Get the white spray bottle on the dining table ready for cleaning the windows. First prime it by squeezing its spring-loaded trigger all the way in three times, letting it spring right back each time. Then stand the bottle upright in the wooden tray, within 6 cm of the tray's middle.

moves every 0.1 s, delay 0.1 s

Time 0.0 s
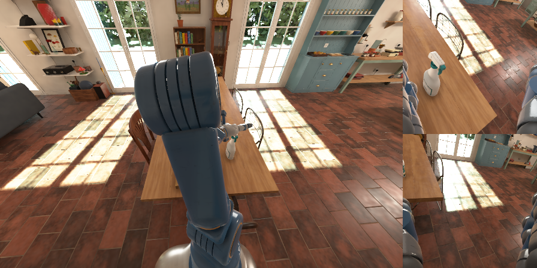C542 R602623204538507592591480464114t500428616i515570617m485570617e558547138 L539602371561530573578460452115t500572616i515429617m485429617e493522289

hold
L500503503501502502500
L501508509502505505500
L503514515504508508500
L504518519505510510500
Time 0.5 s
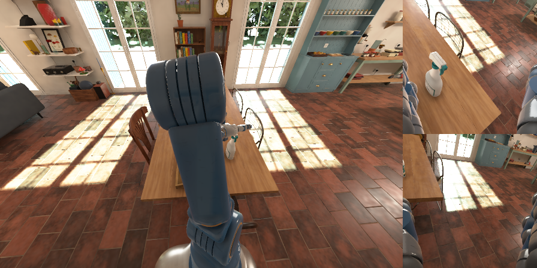C542 R602623204538507592591480464114t500428616i515570617m485570617e558547139 L539604374563532571577465447115t500572616i515429617m485429617e495522293

L504519521505511511500
L503519521506512512500
L503520521506512512500
L503520521506511511500
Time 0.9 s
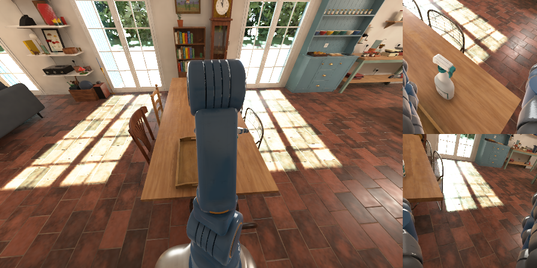C542 R602623204538507592591480464114t500428616i515570617m485570617e558547138 L541613383569537562570483431115t500572616i515429617m485429617e505526307

L503519521506511511500
L503519521506511512500
L503519521506511512500
L503519521506511512500
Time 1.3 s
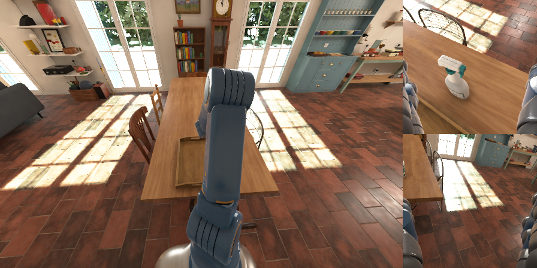C542 R602623204538507592591480464114t500428616i515570617m485570617e558547138 L543622393572544553558502419115t500572616i515429617m485429617e514534319

L503520521505511512500
L504520521505511511500
L504519521506512511500
L504519521506512512500
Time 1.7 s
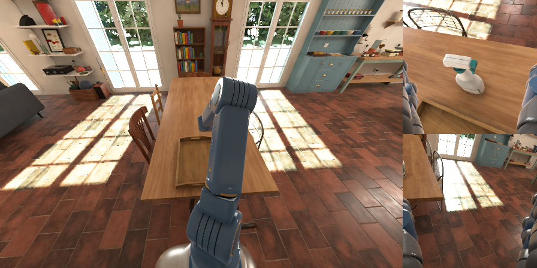C542 R602623204538507592591480464114t500428616i515570617m485570617e558547138 L545631402573553544541518411115t500572616i515429617m485429617e521543328

L503519521506511512500
L503519521506511512500
L503517519505510510500
L503514515504508508500
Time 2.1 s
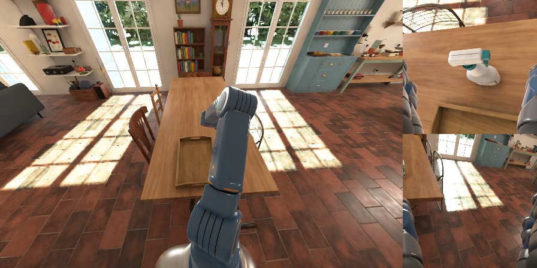C542 R602623204538507592591480464114t500428616i515570617m485570617e558547138 L546639411569562536519532407115t500572616i515429617m485429617e526553336

L502509509503505505500
L500503504
hold
hold
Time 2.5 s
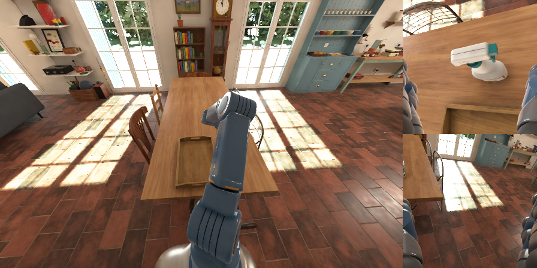C542 R602623204538507592591480464114t500428616i515570617m485570617e558547138 L547642415568565534511536407115t500572616i515429617m485429617e528558339

L500502500i500501500m500501500
L502512503t500495500i500506500m500506500
L505523507500500501500t500490500i500509500m500509500
L509531510t500492503i500505502m500505502
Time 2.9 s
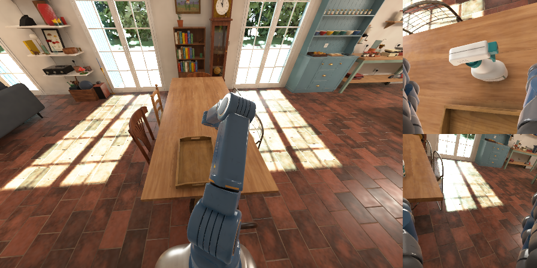C542 R602623204538507592591480464114t500428616i515570617m485570617e558547139 L548646416568565534511536407114t500569616i515433618m485433618e528560340

L512536512t500500499i500500499m500500499
L516536513501499500500t500497499i500503499m500503499
L519532513t500499498i500502499m500502499
L516523510t500497499i500503499m500503499
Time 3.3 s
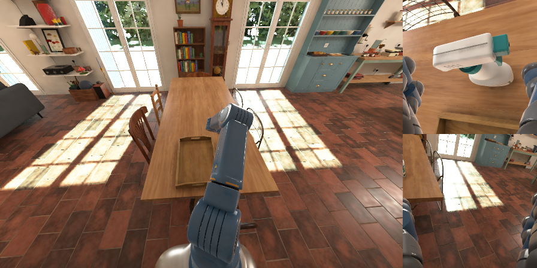C542 R602623204538507592591480464114t500428616i515570617m485570617e558547138 L554662421567566534511537408103t500564617i515438618m485438618e531573345

L511514507t500492501i500506501m500506501
L507507504t500499500i500501500m500501500
L504503502
L502502501
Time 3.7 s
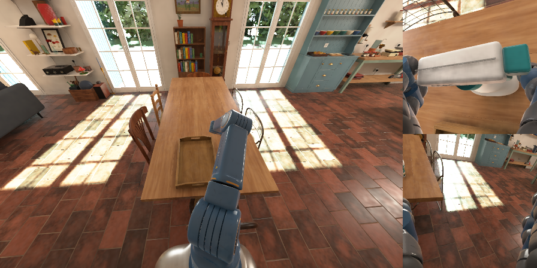C542 R602623204538507592591480464114t500428616i515570617m485570617e558547138 L559668424567566535512537408096t500560616i515441618m485441618e533581348

hold
hold
L499499500
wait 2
L499499501t500495500i500505500m500505500
L499499502500501500500t500489500i500511500m500511500
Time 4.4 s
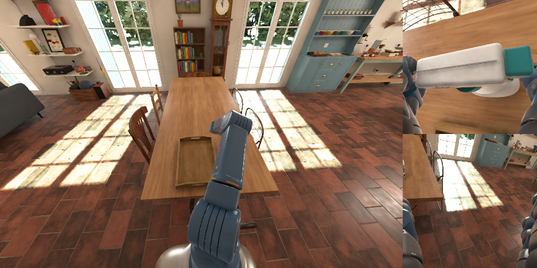C542 R602623204538507592591480464114t500428616i515570617m485570617e558547138 L559668424567566535512537408099t500561616i515440618m485440618e533581348

Lt500488500i500511500m500512500
L500500501501500500500t500489500i500511500m500511500
L500500501502500500500t500500499i500500499m500503500
L500500502503500500500t500491500i500507500m500506500
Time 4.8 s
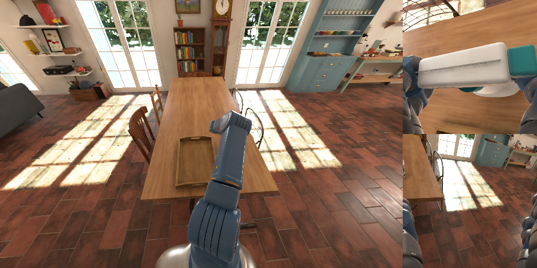C542 R602623204538507592591480464114t500428616i515570617m485570617e558547138 L559668425567566535511537408083t500554616i515447617m485449618e533582348

L500500502503500500500t500480499i500515500m500513499
L500500503503500501500t500472497i500521499m500519498
L500499503503500501500i500520498
L500498501502500500500t500474493i499524496m499521496
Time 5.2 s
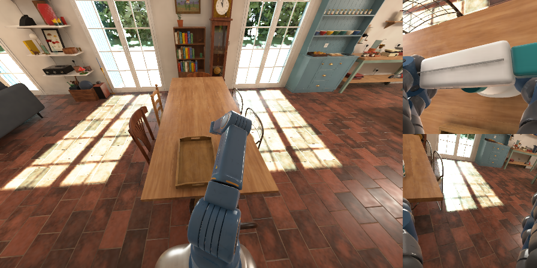C542 R602623204538507592591480464114t500428616i515570617m485570617e558547138 L559668426567564537511541410073t500548616i516451618m485454617e533582348

Lt500475493i500524495m499521496
hold
Lm500520496
Lt500476494i501523496m500519496
hold
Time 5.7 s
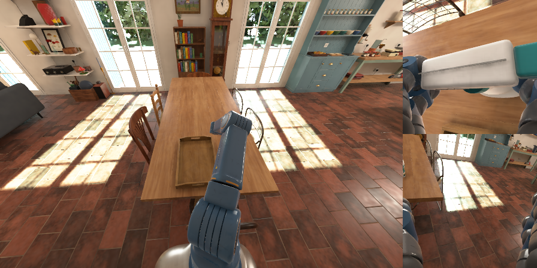C542 R602623204538507592591480464114t500428616i515570617m485570617e558547138 L559668426567564539511543410070t500547616i515453617m485456617e533582348

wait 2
L499496500t500477494i501522496m500518496
hold
Li501521496
hold
Lm501517497
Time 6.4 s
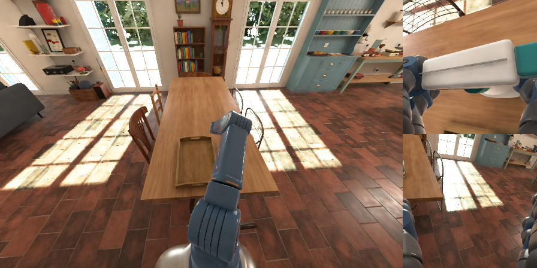C542 R602623204538507592591480464114t500428616i515570617m485570617e558547138 L559668426566564539511543410070t500547616i515453617m484457617e533582348

Lt500486498i501512499m500510499
L499497498t500499500i500501500m500501500
L499497497499500499500t500501500i500499500m500499500
L500497497498500499500t500501500i500498500m500498500
L499498498498500500500t500498500i501499500m501499500
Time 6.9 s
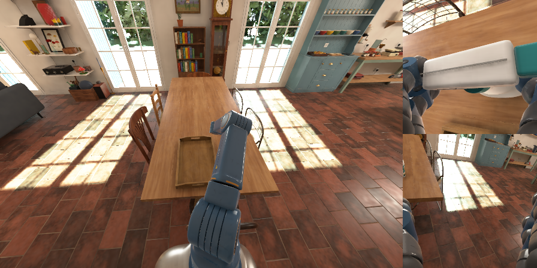C542 R602623204538507592591480464114t500428616i515570617m485570617e558547138 L559668426567564538511542410077t500552616i514451617m484455617e533582348

L499499498498500500500t500498500i501499500m501500500
L499499497497500500500t500502501i501495500m502492500
L499499497497500500500t500505501i502491500m502488500
L499500497498500500500t500505501i502491500m502488499
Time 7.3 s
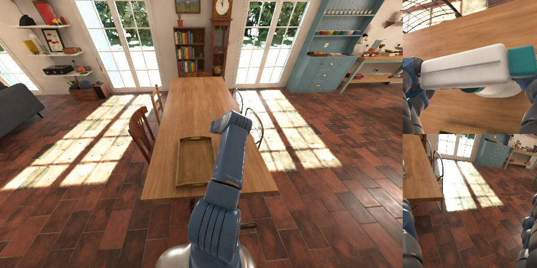C542 R602623204538507592591480464114t500428616i515570617m485570617e558547138 L559667425567565535511538408086t500556615i514447617m484449618e533581348

Lt500503500i501496500m500495499
Li500501500m500500499
Lt500499500m500502500
hold
hold
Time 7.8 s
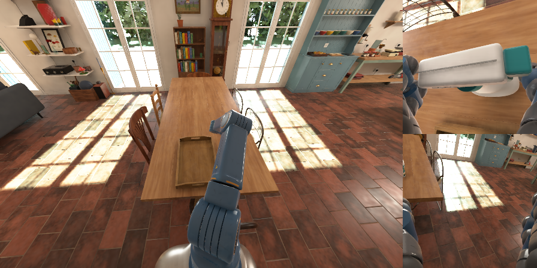C542 R602623204538507592591480464114t500428616i515570617m485570617e558547138 L559667424567566534511537408096t500560616i516442618m485442617e533581348

hold
L500501500
L500502500
hold
hold
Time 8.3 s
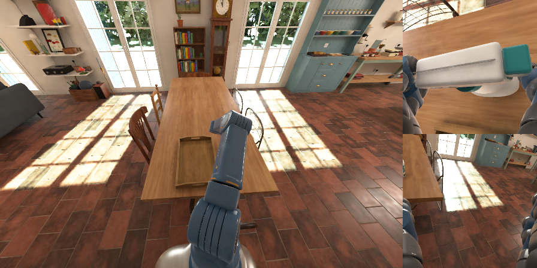C542 R602623204538507592591480464114t500428616i515570617m485570617e558547138 L559668424567566534511537408095t500560616i516442618m485442617e533582348

hold
L500499501t500496500i500504500m500506500
L500499502500499500500t500490500i500510500m500511500
L500500502501499500500t500489500i500511500m500512500
L500500501t500489500i500507500m500512500
L500500501502500500500t500496500i500503500m500503500
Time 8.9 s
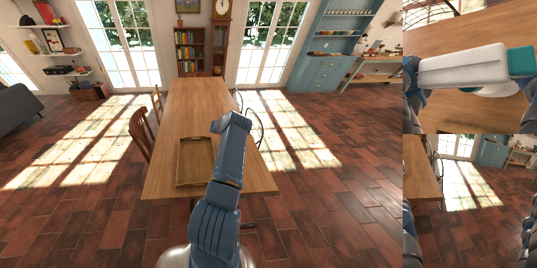C542 R602623204538507592591480464114t500428616i515570617m485570617e558547138 L559668425567566535512537408084t500554616i515447617m485449617e533582348

L500500502503500500500t500487500i500511500m500510500
L500499502503500500500t500477498i500519499m500517499
L500499503503500500500t500475497i500520499m500519498
L500499502502499500500t500474494i500523496m500521496
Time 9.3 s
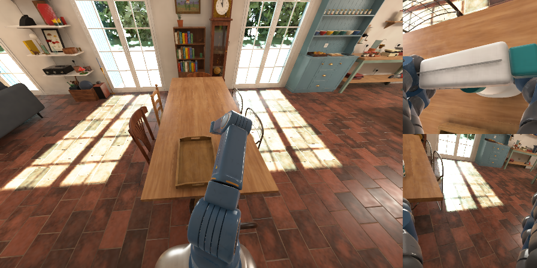C542 R602623204538507592591480464114t500428616i515570617m485570617e558547138 L559668426567565538512541409077t500550616i515450618m485453617e533582348

L500498501502499500500t500475493i499523496m499521496
Lt500475493
hold
hold
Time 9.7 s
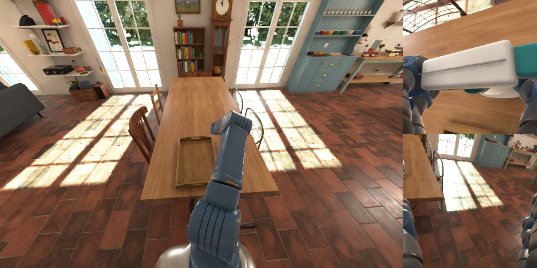C542 R602623204538507592591480464114t500428616i515570617m485570617e558547138 L559668426566563540512543411070t500547616i515453617m485456617e533582348

hold
hold
Lt500476494i501522496m501519496
L499497500
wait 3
L499497499t500482497i501516498m500514498
L499497498499500500500t500494500i500506500m500505500
L499497498498500500500t500501500i500499500m500499500
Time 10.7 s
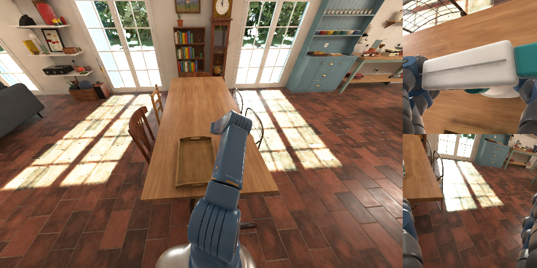C542 R602623204538507592591480464114t500428616i515570617m485570617e558547138 L559668426566564540512543411071t500548616i515453617m485456617e533582348

L499497497498501500500t500501500
L499498497497501500500t500499500i500498500m500499500
L499499497497500499500t500498500i501499500m501499500
L499499497497500499500t500500501i501497500m501495500
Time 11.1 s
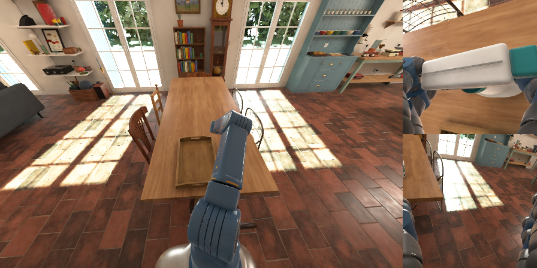C542 R602623204538507592591480464114t500428616i515570617m485570617e558547138 L559667426567565537512539409082t500555616i514448617m483452617e533582348

L499500497498500500500t500505501i501491500m502489500
L499500498499500500500t500505500i501491499m502489499
Li501494500m501493500
Lt500502500i500500499m500498500
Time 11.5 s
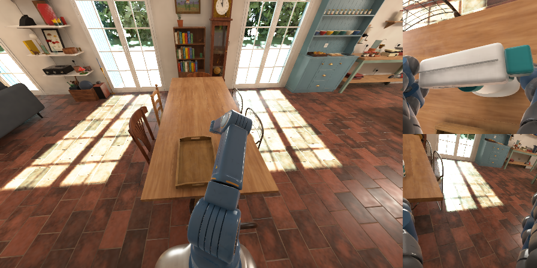C542 R602623204538507592591480464114t500428616i515570617m485570617e558547138 L559667425567565535512537408096t500559616i515441617m485442617e533581348

Lt500500499i500502500m500501500
Lt500499500
hold
L500501499
hold
L500501500
hold
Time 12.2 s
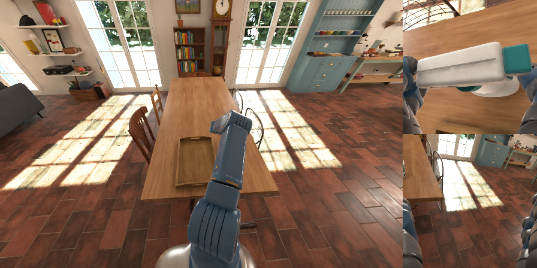C542 R602623204538507592591480464114t500428616i515570617m485570617e558547138 L559668425567566535512537408095t500559616i515441617m485442617e533581348

hold
hold
L500499501500499500500t500495500i500506500m500506500
L500499502t500489500i500512500m500511500
L500499502501499500500t500488500i500512500m500512500
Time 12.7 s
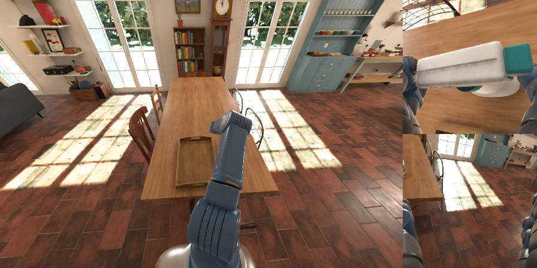C542 R602623204538507592591480464114t500428616i515570617m485570617e558547138 L559668425567566535513537408093t500558616i515443617m485443617e533581348

Lt500499500i499500500m500512500
L500500501502500500500t500496500i500504500m500502500
L500500502503500500500t500485500i500512500m500509500
L500500502503500501500t500474497i500520499m500516499
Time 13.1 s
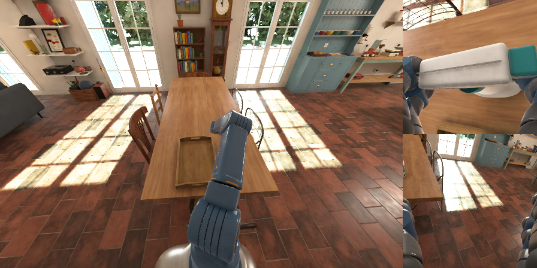C542 R602623204538507592591480464114t500428616i515570617m485570617e558547138 L559668425566565537513538409084t500555616i515447617m485450617e533582348

L500500503503500501500t500473496i500521498m500519498
L500499503503500500500t500474494i500524496m500521496
Lt500475493i499525495m499521495
L499499501501500500500
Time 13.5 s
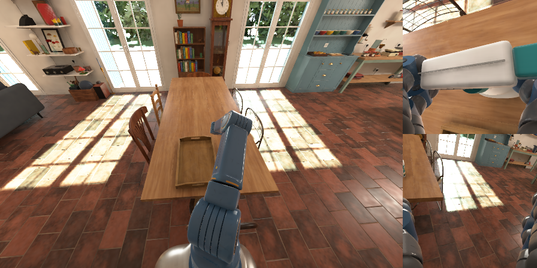C542 R602623204538507592591480464114t500428616i515570617m485570617e558547138 L559668426566564540513543410070t500546616i515452617m485455617e533582348

Li500524496m500519496
Lt500476494i501523496
hold
hold
Lt500477495m500518497
L499498500i501522497
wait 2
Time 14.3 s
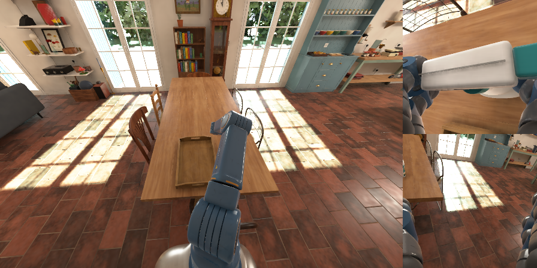C542 R602623204538507592591480464114t500428616i515570617m485570617e558547138 L559668427566564540513543411070t500547616i515452617m485456617e533582348

L499497500500500500500t500483497i501517498m500513498
L499497499499500500500t500494500i500506500m500505500
L500498498498500500500t500501500i500499500m500499500
L500498497498500500500
L499498497498500500500t500499500i500499500m500499500
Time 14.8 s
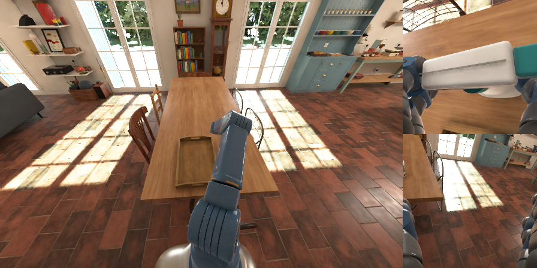C542 R602623204538507592591480464114t500428616i515570617m485570617e558547138 L559668426566564539513541410077t500551616i515450617m484453618e533582348

L499499498498500499500t500498500i501499500m501499500
L499500498497500499500t500501500i501497500m501496500
L499500497498501501500t500507500i501491500m501490499
L499499498501504505500t500510500i501487500m501486499
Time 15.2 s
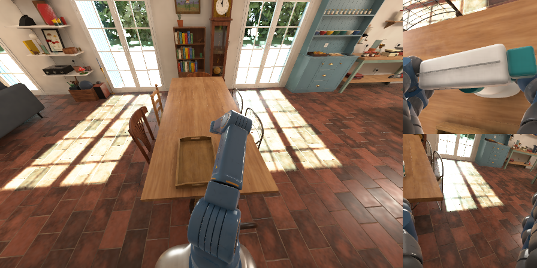C542 R602623204538507592591480464114t500428616i515570617m485570617e558547138 L559667425566565536513537408086t500555616i515446617m484448618e533581348

L500498499504508510500t500510500i501490500m501489500
L501498500505510513500t500504500i500498500m500495500
L501498500505511513500i500502500m500501500
L500498500505511513500t500498500m500502500
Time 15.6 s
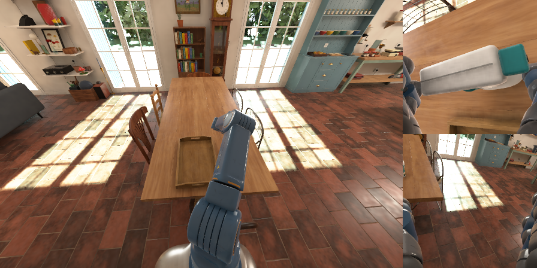C542 R602623204538507592591480464114t500428616i515570617m485570617e558547138 L559667425560573532495543410105t500564616i515437618m485437617e535580347

L501497500506511514500
L500497500506511514500i500501500
L500497500505510513500
L501499500503506508500
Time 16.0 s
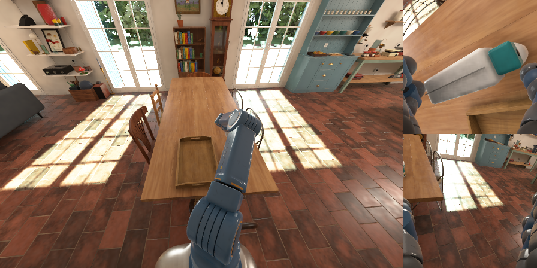C542 R602623204538507592591480464114t500428616i515570617m485570617e558547138 L559665425549582530471548417101t500562616i515439618m485439617e540579345

hold
L499500500
hold
hold
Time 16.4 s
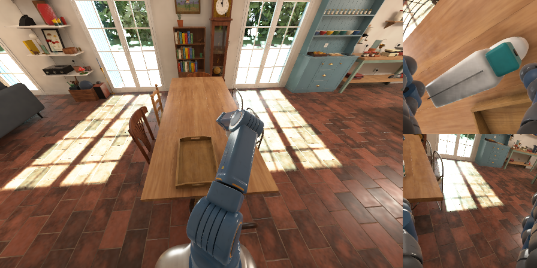C542 R602623204538507592591480464114t500428616i515570617m485570617e558547138 L559665425546583530466548419101t500562616i515439618m485439617e541579344

hold
L500500500
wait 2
L500499500502504504500t500495500i500505500m500505500
L500499500503507508500
L501498500504509510500t500495500m500505500
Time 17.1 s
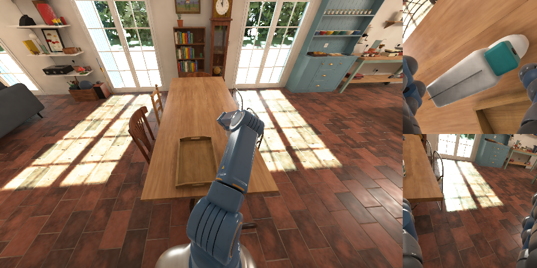C542 R602623204538507592591480464114t500428616i515570617m485570617e558547138 L560665425544585530461548421097t500560616i515441618m485441617e542579344

L501498500505510512500t500495500i500505500m500505500
L500498500505509512500t500495500i500505500m500505500
L500497500505509512500t500495500i500505500m500506500
L500498500505510512500t500495500i500505500m500506500
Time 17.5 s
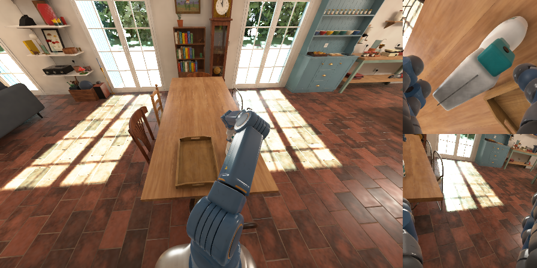C542 R602623204538507592591480464114t500428616i515570617m485570617e558547138 L560664425533589530442545432086t500554616i515446617m485446617e546579341

L501498501505510512500t500495500i500505500m500505500
L501498501505509512500t500495500i500505500m500506500
L500498500505509512500t500495500i500505500m500505500
L500498499504510512500t500495500i500505500m500505500
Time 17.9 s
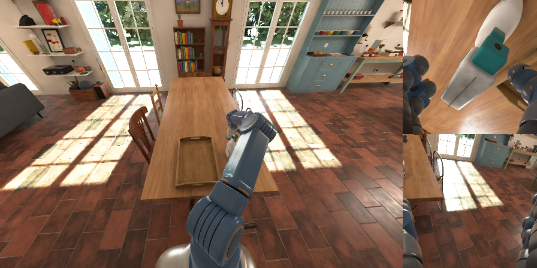C542 R602623204538507592591480464114t500428616i515570617m485570617e558547138 L560664426521592534425537445074t500549616i515452617m485453617e551579339

L500497500504510512500t500495500i500505500m500505500
L500498501505509511500t500495500i500505500m500505500
L501498500505509511500t500495500i500505500m500505500
L500498500505509512500t500495500i500505500m500505500
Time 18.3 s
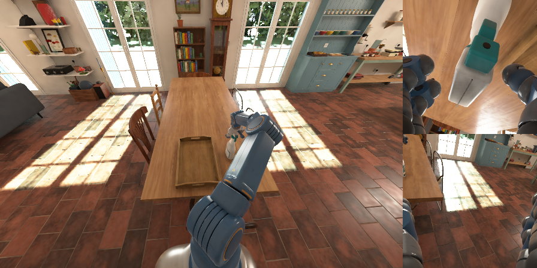C542 R602623204538507592591480464114t500428616i515570617m485570617e558547138 L560663426510592538412526460064t500544616i515457617m485458617e555579336

L501498500505510512500t500495500i500505500m500505500
L500498500505510512500t500495500i500505500m500505500
L500498500505509512500t500495500i500505500m500505500
L500498500504508510500t500495500i500505500m500505500
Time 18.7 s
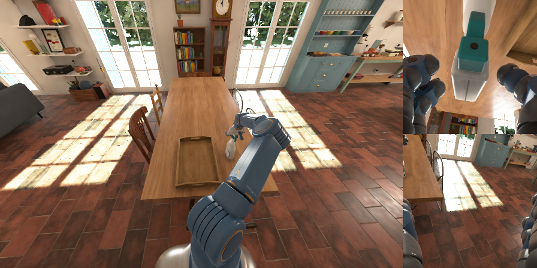C542 R602623204538507592591480464114t500428616i515570617m485570617e558547138 L560662426500590544404512475053t500538616i515462618m485463617e560580332

L500498500504507509500t500495500i500505500m500505500
L500499500503505507500t500495500i500505500m500505500
L500499500502504505500t500495500i500505500m500505500
Lt500495500i500505500m500505500
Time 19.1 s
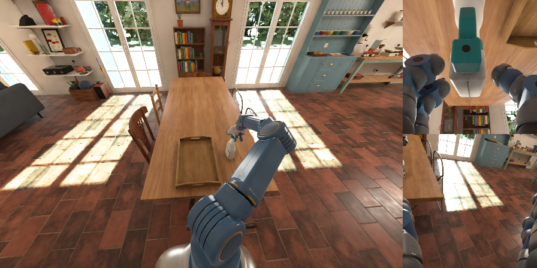C542 R602623204538507592591480464114t500428616i515570617m485570617e558547138 L561661426494587549401501485042t500533616i515467618m485468617e564581329

Lt500495500i500505500m500505500
Lt500495500i500505500m500505500
Lt500495500i500505500m500505500
Lt500495500i500505500m500505500
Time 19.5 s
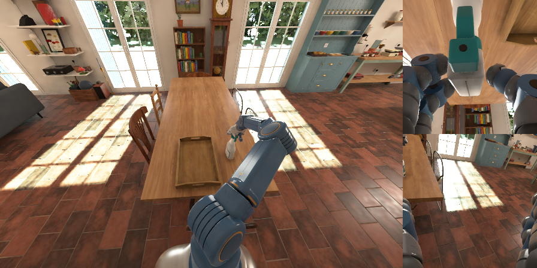C542 R602623204538507592591480464114t500428616i515570617m485570617e558547138 L561661426493587550401500486032t500527616i515472618m485473617e565581329

Lt500495500i500506500m500505500
Lt500495500i500506500m500505500
Lt500495500i500506500m500505500
Lt500499500m500500499
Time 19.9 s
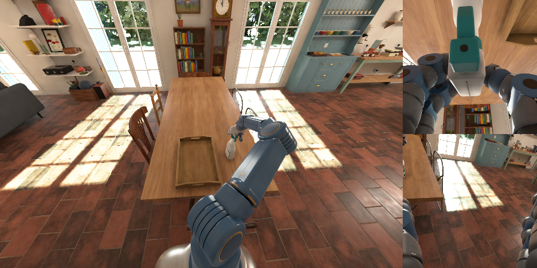C542 R602623204538507592591480464114t500428616i515570617m485570617e558547138 L561661426493587550401500486022t500522616i515478618m485478618e565581329

Lt500492495i500507496m500507496
L499497500t500484490i500513492m500514493
L500493500t500479485i500518489m500518490
L500482500
L500471499t500480486i499518489
